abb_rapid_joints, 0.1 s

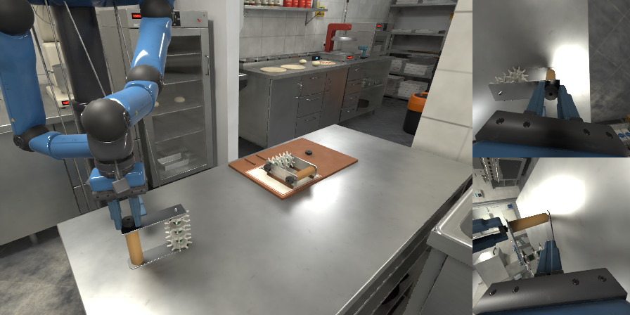R joints -30 -16 115 -41 -57 -40, 483 -124 59, 83 -15 -54, -53 10 -84, 0. L joints -39 55 41 0 -96 -168, 577 -186 128, 0 0 -100, -46 -89 0, 27. Torso joints 723. Base. Camera 1068 -339 509, -65 62 -45, 69 72 1
T_ROB_R: MoveAbsJ [-29.9,-16.4,115.2,-40.8,-56.8,-39.8], vmax, fine, tool0;
T_ROB_R: g_MoveTo 0.0;
T_ROB_L: MoveAbsJ [-39.0,55.5,41.0,0.0,-96.4,-168.4], vmax, fine, tool0;
T_ROB_L: g_MoveTo 26.8;
Set_torso [723.1];
Set_base [0.0,0.0,0.0];

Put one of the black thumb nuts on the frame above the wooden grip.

T_ROB_R: g_MoveTo 0.5;
T_ROB_L: MoveAbsJ [-39.0,55.4,41.0,-0.1,-96.3,-168.1], vmax, fine, tool0;
T_ROB_L: g_MoveTo 39.7;
Set_base [0.0,-0.2,0.0];
